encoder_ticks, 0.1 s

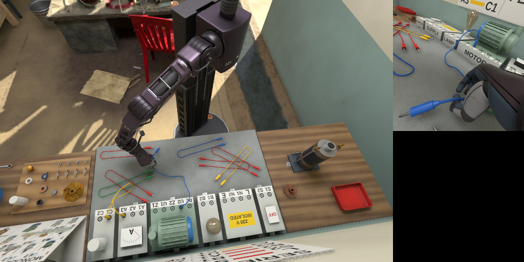R joints 4 78 -115 59 79 72 48, 122 -523 36, 20 36 -91, 97 -22 13, 0, tips 15 30 90, 16 48 92, 6 37 62, -8 34 55, -18 33 50. Torso joints 789. Base. Camera 488 -614 1026, -31 34 -89, 69 72 3
2090,2930,745,2714,2942,2867,2594,0,15,30,90,16,48,92,6,37,62,-8,34,55,-18,33,50,789,0,0,2048

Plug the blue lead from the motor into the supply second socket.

2072,2930,771,2790,3069,2772,2606,0,14,31,90,16,48,91,5,37,62,-8,34,55,-18,33,49,789,0,0,2048
